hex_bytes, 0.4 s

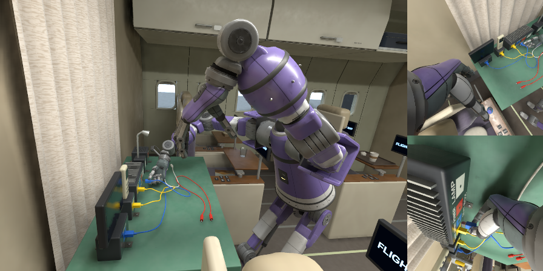R -230 520 913, -24 1 -97, 0 100 1, 2, tips 15 34 124, 16 56 125, 7 45 63, -11 43 55. L 21 154 466, 33 93 19, 94 -34 5, 96, tips 15 12 123, 21 -106 124, 4 -106 125, -13 -107 122. Base. Camera 569, 2 29 96, 100 -6 0

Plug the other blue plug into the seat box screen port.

81481E8107D17AA81FFFC800800800800800800800800800800800800800800800800800800000800800800800800800800800800800800800800800800
